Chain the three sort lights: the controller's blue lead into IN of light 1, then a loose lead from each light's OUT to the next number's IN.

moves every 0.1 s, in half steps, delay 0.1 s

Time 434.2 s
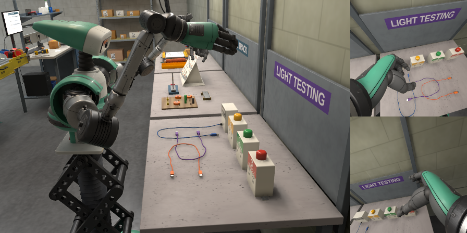C521 R526534480536557574593484467096t515488623i521606624m504606625r487607622l472604602e442584449 L527577642485585450403477490022t515480624i515428625m506457574r490460566l478461559e452589680

L525578492533548493500t501482496i502516496m500500498r500500498l500500498
L523578492531548490500t500500501i500501500m500500501r500500499l499500500
L519580493531548486500t500505501i499493501r500500501l500500501
L517580493531548484500t499509502i498489502
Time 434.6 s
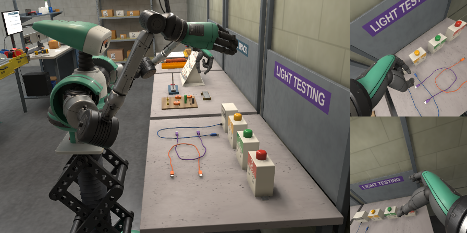C521 R526534480536557574593484467096t515488623i521606624m504606625r487607622l472604602e442584449 L533596642477596482404481521010t516472623i516437624m506457573r490460565l478461559e455594677

L515580493530548482500i499495501e487524507
L515580493526548480500
L512582495524548478500
L510584495524548476500
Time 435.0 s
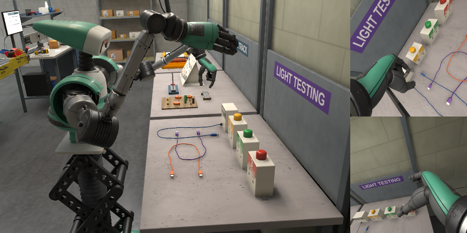C521 R526534480536557574593484467096t515488623i521606624m504606625r487607622l472604602e442584449 L536614642488599509414485549020t515478625i515429625m506457574r490459566l479461560e452599678

L508584495522548474500
L506584496518546471500
L504584496516548471500
L504584498515548469500
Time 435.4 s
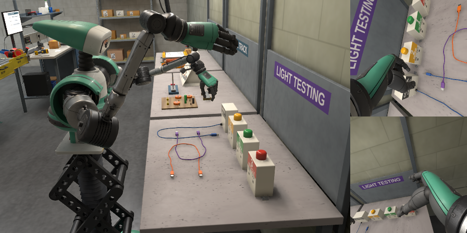C521 R526534480536557574593484467096t515488623i521606624m504606625r487607622l472604602e442584449 L539631641513596525433490574020t515478625i515429625m506457574r490459566l479461560e445606682

L504586498511548469500
L502586498509548467500
L502586500507548466500e457520517
L504586502505548466500
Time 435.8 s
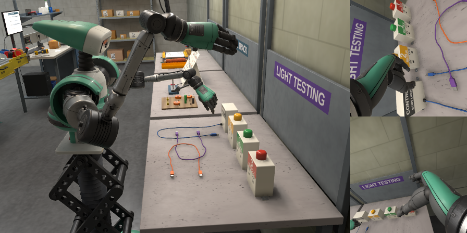C521 R526534480536557574593484467096t515488623i521606624m504606625r487607622l472604602e442584449 L541646641539589524457494590020t515478625i515429625m506457574r490459566l479461560e439611685

L504588502501548466500
L504580502499544468500
L504566502498536474500
L504546502497524482500
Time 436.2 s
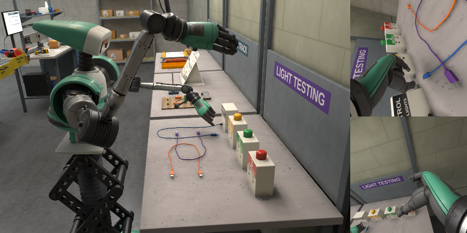C521 R526534480536557574593484467096t515488623i521606624m504606625r487607622l472604602e442584449 L542664641564577509487499599020t515478625i515429625m506457574r490459566l479461560e432617685

L502532500499512490500
L502520498
L502510498
hold
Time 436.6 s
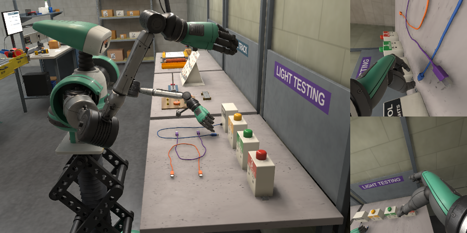C521 R526534480536557574593484467096t515488623i521606624m504606625r487607622l472604602e442584449 L543671641571571501498500600020t515478625i515429625m506457574r490459566l479461560e432622683

L500500500
hold
hold
L504520506500502500500
L505538510
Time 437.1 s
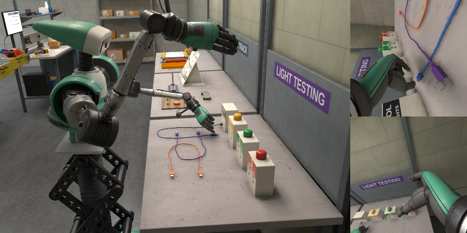C521 R526534480536557574593484467096t515488623i521606624m504606625r487607622l472604602e442584449 L543673641571571501498500600020t515478625i515429625m506457574r490459566l479461560e432623682

L505544508
L504534504
L502520500
L500506500
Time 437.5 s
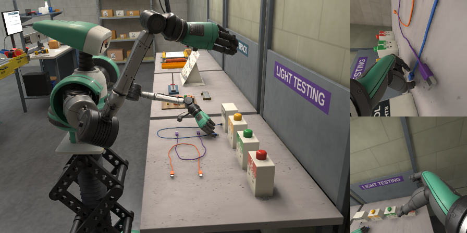C521 R526534480536557574593484467096t515488623i521606624m504606625r487607622l472604602e442584449 L544680643571571501498500600020t514478624i515429625m506457574r490459566l479461560e433626679

Lt502500500
hold
Lt502495500i500503500
L500500500i500505500
L500496500500502502500t501494500i500506500
L500494500t501495500i500506500
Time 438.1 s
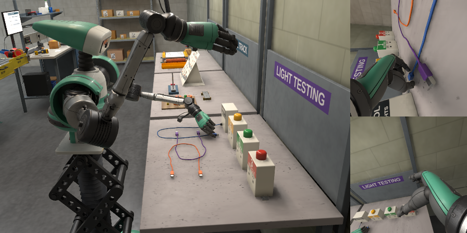C521 R526534480536557574593484467096t515488623i521606624m504606625r487607622l472604602e442584449 L544680643571571501498500600017t514475625i515431626m506457574r490459566l479461560e433626679

Lt501495500i501506500
Lt501496500i501506500
L498500500t500496500i500506500
Lt500495500i500506500
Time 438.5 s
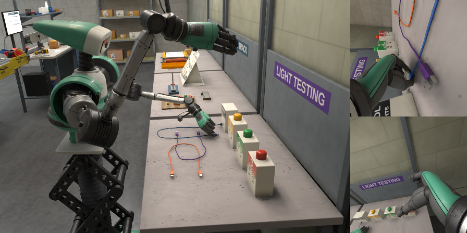C521 R526534480536557574593484467096t515488623i521606624m504606625r487607622l472604602e442584449 L544679643570571500499500600007t515469624i516438626m506457574r490459566l479461560e433626679

Lt500498499i500503499
Lt501492497i501509496m500500498r500500498l500500498
Lt502486495i503514494m500500497r500500497
Lt502484495i503515495m500500497r500500497l501500497
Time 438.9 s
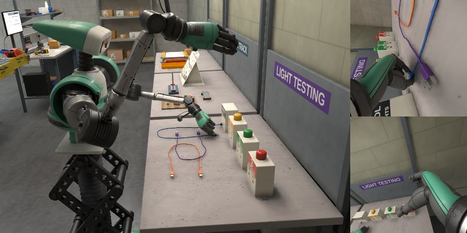C521 R526534480536557574593484467096t515488623i521606624m504606625r487607622l472604602e442584449 L544679643570571501499500600004t515468624i516441625m506457574r490459566l479461559e433626679

Li502514495m500500497r500500497
L500500500m500500497r500500497l501499497
Lm500500497r500500497
L500496498m500500497r500500497l500500498
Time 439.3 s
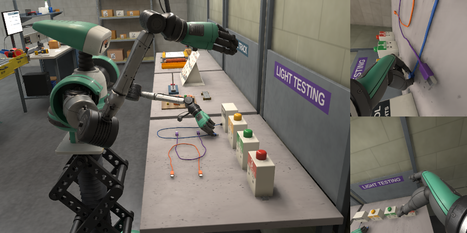C521 R526534480536557574593484467096t515488623i521606624m504606625r487607622l472604602e442584449 L544679643570571501499500600003t515467624i516442625m506456570r490460562l479461556e433626679

L499484492m500500497r500500497l500500498
L499472482500498500500
L496462452m500500497r500499498l500499498e505482510
L494458421498498502500
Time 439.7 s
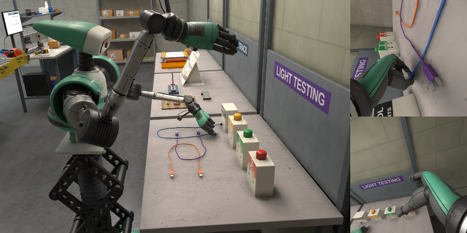C521 R526534481536557574593484467096t515488623i521606624m504606625r487607622l472604602e442584449 L544677641570571501499500600003t515468624i516442625m506456567r490460559l479460553e433625680

L496464401498498502500
L496474395498496502500m500499498r499499499l500499499
L498482394498496502500
L500484396
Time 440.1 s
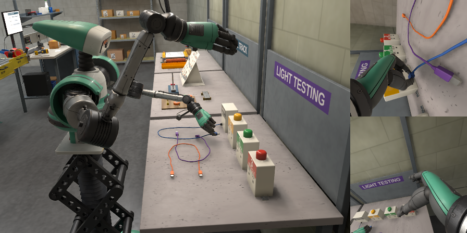C521 R526534480536557574593484467096t515488623i521606624m504606625r487607622l472604602e442584449 L543670622569572501497501600004t515468624i516442625m506456564r490459557l478459552e437623679

L502488394498498502500r500499499
L504490394498498502500
L508494394496496502500
L514496395
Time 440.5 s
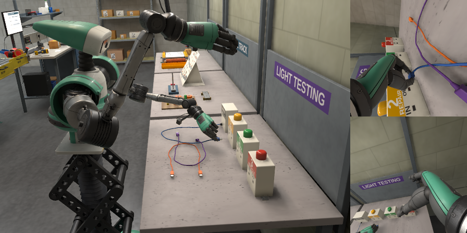C521 R526534481536557574593484467096t515488623i521606624m504606625r487607622l472604602e442584449 L544667600569573501496503600004t515468624i516442625m506455563r490458556l478458551e444627671

L524498398498496502500
L534498404
L538500427498498500500
L538502455
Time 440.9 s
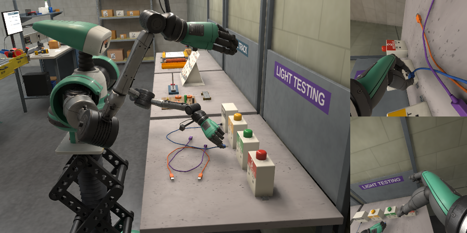C521 R526534480536557574593484467096t515488623i521606624m504606625r487607622l472604602e442584449 L549667579568574501493505600004t514468624i516442625m506455563r490457556l478458551e453631656

L530502480
L519500493
L508500501
L504500500
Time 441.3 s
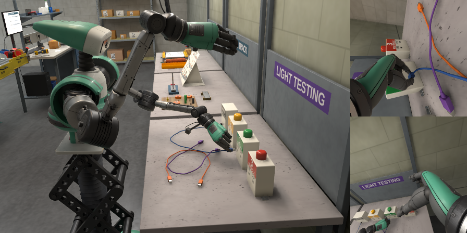C521 R526534480536557574593484467096t515488623i521606624m504606625r487607622l472604602e442584449 L555668573568574501493505600004t514468624i516442625m506455563r490457556l478458551e458630648

hold
hold
hold
hold
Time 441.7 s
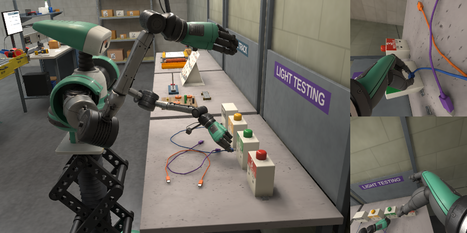C521 R526534480536557574593484467096t515488623i521606624m504606625r487607622l472604602e442584449 L556668573568573501493505600004t514468624i516442625m506455563r490457556l478458551e458630648

Lt503484495
hold
hold
hold
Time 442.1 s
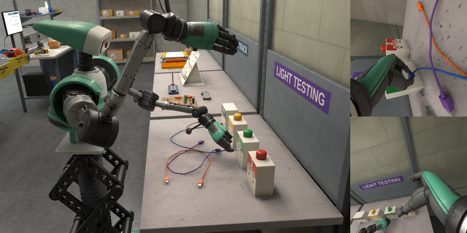C521 R526534480536557574593484467096t515488623i521606624m504606625r487607622l472604602e442584449 L556668573568573501493505600004t514467624i516442625m506455563r490457556l478458551e458630648

hold
L506502498502498504500
L510504497502498506500
L508504497
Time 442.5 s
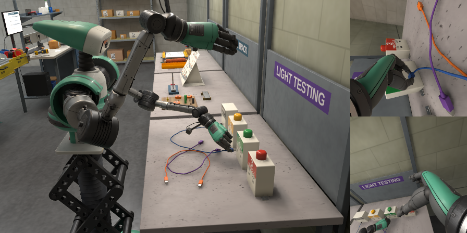C521 R526534481536557574593484467096t515488623i521606624m504606625r487607622l472604602e442584449 L556668573567575502492505600004t515467624i516442625m506455563r490457556l478458551e459629646

hold
L500500500
hold
hold
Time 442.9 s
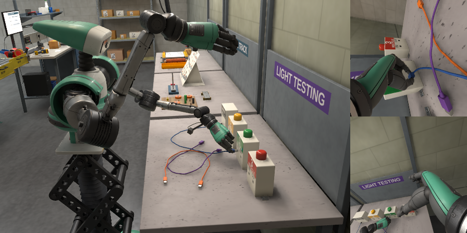C521 R526534480536557574593484467096t515488623i521606624m504606625r487607622l472604602e442584449 L557669572566575502492505600004t515467624i516442625m506455563r490457556l478458551e460629646

hold
L506500500502498502500
L510500499
L512500501502502500500
L510500503
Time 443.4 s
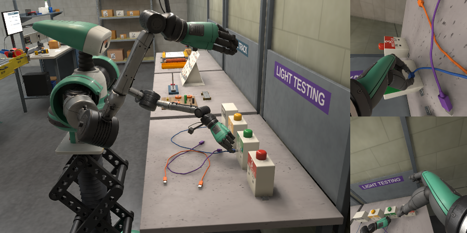C521 R526534480536557574593484467096t515488623i521606624m504606625r487607622l472604602e442584449 L558669572565576503491504600004t515467624i516442625m506455563r490457556l478458551e461629645

L510498503500504498500
L510498503500504500500
hold
L506500502
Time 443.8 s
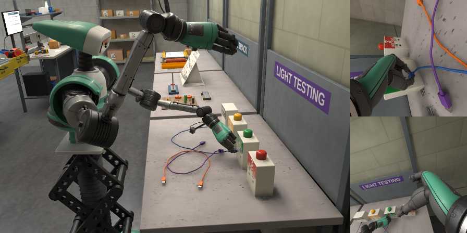C521 R526534480536557574593484467096t515488623i521606624m504606625r487607622l472604602e442584449 L560669573565576502494503600004t515467624i516442625m506455563r490457556l478458551e462628644

hold
hold
hold
L506500502498502500500t503475490i504522490
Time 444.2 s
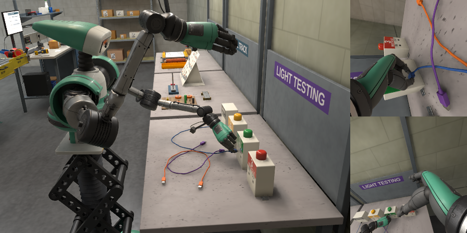C521 R526534480536557574593484467096t515488623i521606624m504606625r487607622l472604602e442584449 L560669573565576501494503600004t515467624i516442625m506455563r490457556l478458551e462628644

L508500503498504500500t505466484i507531484
L512500505500504498500i506531483
L514500505500504498500t504466483i505532482
L517498507500504500500
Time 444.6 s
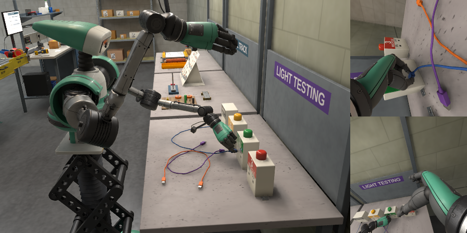C521 R526534480536557574593484467096t515488623i521606624m504606625r487607622l472604602e442584449 L560669573565576500496504600003t516466624i516442625m506455563r490457556l478458551e462627644

L521498508
L523500508
L521500510
L521500510t502467484i506534481
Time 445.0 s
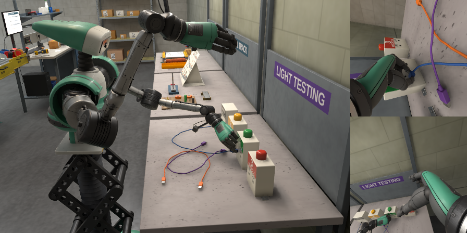C521 R525534480536557574593483467096t515488623i521606624m504606625r487607622l472604602e442584449 L562669573565576498499504600002t518465623i517441625m506455563r490457556l478458551e463626642

hold
hold
L510502505500496498500t501471487i506532484
L502502504500494498500t500475490i505528487
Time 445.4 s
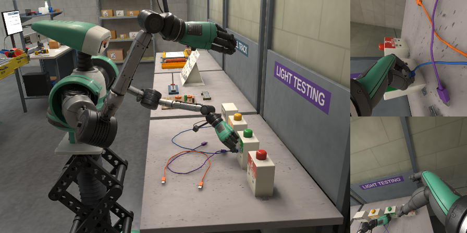C521 R525534480536557574593483467096t515488623i521606624m504606625r487607622l472604602e442584449 L562669573565576498499504600002t518465623i516441625m506455563r490457556l478458551e463626642

L498502502500492498500t500478491i504525489
L494500500t501480493i504522491
Lt501482494i503521492
Lt501483494i502520492
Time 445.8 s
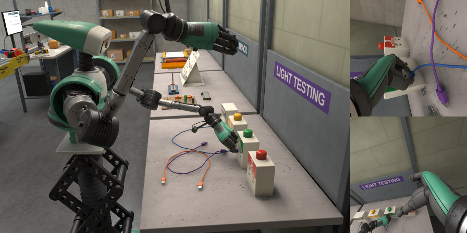C521 R526534480536557574593484467096t515488623i521606624m504606625r487607622l472604602e442584449 L562669573566576501495503600003t517466624i517441626m506455563r490457556l478458551e462627643

Li503519493
Lt502484494i503518493
Lt502488496i503514495
Lt501496499i501505499
Lt500501500i500499500
Lt500501500
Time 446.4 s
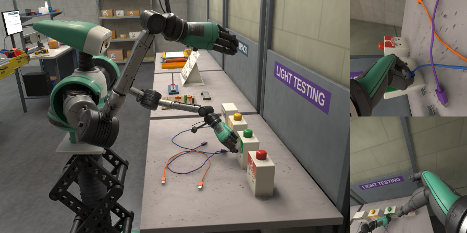C521 R526534480536557574593484467096t515488623i521606624m504606625r487607622l472604602e442584449 L561669573566575501495503600004t516466624i516440626m506455563r490457556l478458551e462627643

L498496500t500502500i499499500
L486484501t500502500i499498500
L472470500500496500500t500505500i499494499m500500502r500501501l500501501
L454458500502482502500t500509500i500491499r500503503l500500503
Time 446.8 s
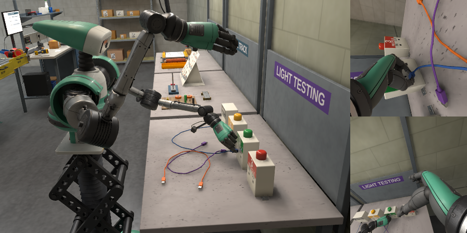C521 R526534480536557574593484467096t515488623i521606624m504606625r487607622l472604602e442584449 L560668573565576501495503600007t516469624i515438626m506455563r490457556l478458551e462627644

L442452503502468506500m500501506r500502506l500501503
L440456519499456508500m500501504l501503504
L449468536499450510500t499502500m500501507r500500503l501502504
L476492554499446510500m500500506r500500502l501501503
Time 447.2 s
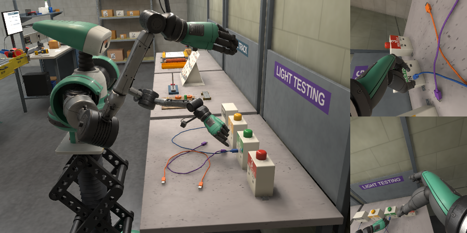C521 R526534480536557574593484467096t515488623i521606624m504606625r487607622l472604602e442584449 L548658576560578515472503596020t516477624i515429625m507456568r490460562l478461556e456631652

L501516562497446510500r500500502
L517542558497446510500r500500502l500500502
L523556544497450510500r500500502
L518558528497458508500r500500502
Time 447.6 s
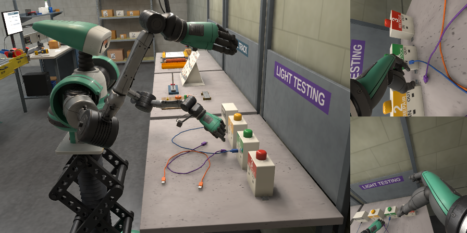C521 R526534481536557574593484467096t515488623i521606624m504606625r487607622l472604602e442584449 L547661587547582532442502582020t515478624i515428625m507456574r490460564l479461558e454633651

L511548515498470506500
L506536506498484502500
L504522504500494500500
L500514502
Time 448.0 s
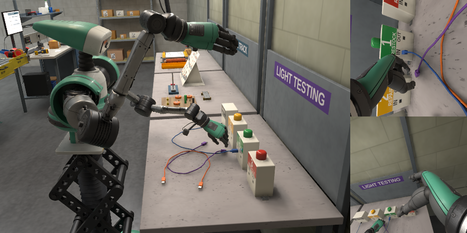C521 R526534480536557574593484467096t515488623i521606624m504606625r487607622l472604602e442584449 L549672591536585540425500566020t515478624i515428625m507456574r490460566l478461559e453637645

L500506500
hold
hold
hold
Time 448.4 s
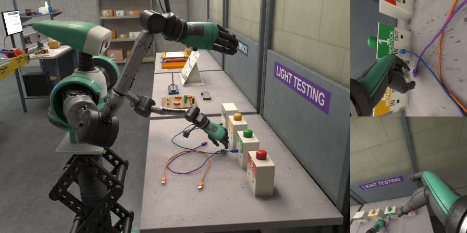C521 R526534480536557574593484467096t515488623i521606624m504606625r487607622l472604602e442584449 L549673591536584540425500566020t515478624i515428625m507456574r490460566l479461559e453637645

L503500492
L505502486498500502500
L507512489
L506522496500500500500
L504518500
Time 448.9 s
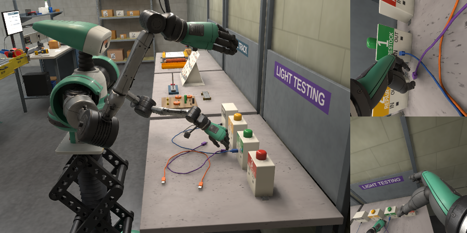C521 R526534480536557574593484467096t515488623i521606624m504606625r487607622l472604602e442584449 L550674590535585539425500566021t515478624i515428625m507456574r490460566l479461559e454637643

hold
hold
hold
L500506502t500496500i500504500
L502510504500498500500
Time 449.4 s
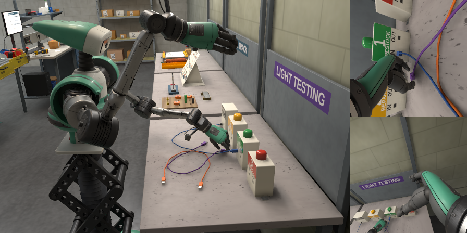C521 R526534480536557574593484467096t515488623i521606624m504606625r487607622l472604602e442584449 L551677590535585540425500566021t515478624i515428625m507456574r490460566l479461559e454637643

Li500504500
Lt500497500i500504500
Lt500497500i500504500
L498500500t500497500i500504500
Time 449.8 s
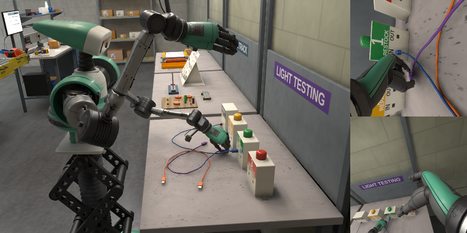C521 R526534480536557574593484467096t515488623i521606624m504606625r487607622l472604602e442584449 L551678590535585540425500566014t515474624i515433625m507456574r490460566l479461559e454638642

L500502500t500497500i500505500
L500502500t500497500i500505500
Lt500497500i500505500
Lt500497500i501505500
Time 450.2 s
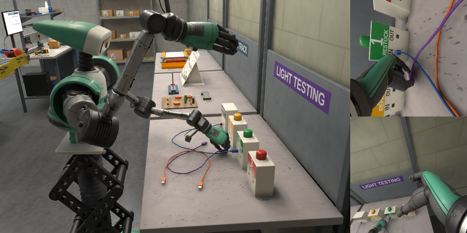C521 R526534480536557574593484467096t515488623i521606624m504606625r487607622l472604602e442584449 L551679590535585540425500566007t515470624i515439625m507456574r490460566l479461559e453638642

Lt500501500i500501500
Lt500495499i501506498m500500499r500500499
Lt501488496i502511495m500500497r500500497l501499498
Lt502484495i503514494
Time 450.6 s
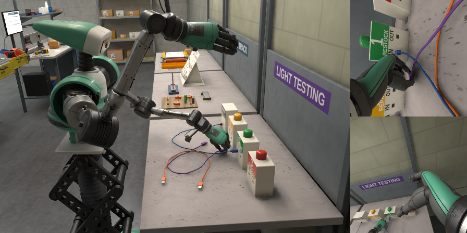C521 R526534480536557574593484467096t515488623i521606624m504606625r487607622l472604602e442584449 L551678590535585540425500566006t515470624i516441626m507456574r490460566l479461559e453638642

L500498500i502513495m500500497r500500497l501500497
L498488500500502500500i502514495m500500497r500500497l500500498
L498472498500504498500m500500497r500500497l500500498
L493450485504518494500m500500497r500500497l500500498e508484521
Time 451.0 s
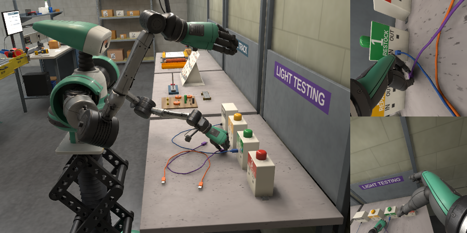C521 R526534480536557574593484467096t515488623i521606624m504606625r487607622l472604602e442584449 L551677590535585540425500566004t515468624i516442625m507456569r490460561l479460556e454637643

L486432469509534489500
L482434448511546485500m500500497r500499497l500499498
L479450432509548485500
L482470418507550483500m500500497l500499498
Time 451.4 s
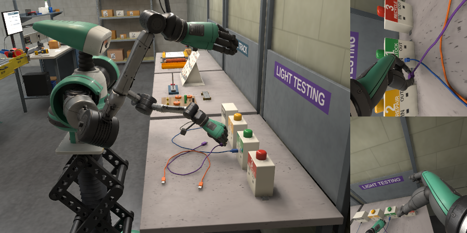C521 R526534480536557574593484467096t515488623i521606624m504606625r487607622l472604602e442584449 L549666584549580535440501580004t515468624i516442625m507456566r490460559l479460554e455634647

L489490413507550483500
L503510414505550482500m500499498r500499499l500499499
L520526421503548482500
L531532442501540484500
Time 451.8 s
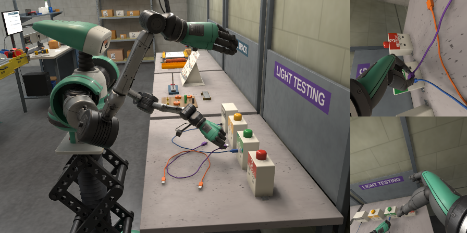C521 R526534480536557574593484467096t515488623i521606624m504606625r487607622l472604602e442584449 L548663566568571519472501596004t515468624i516442625m507455563r490459557l478459552e458632645

L537530469499530490500r499499499l500500499
L531522488498516494500
L522512498
L510506501
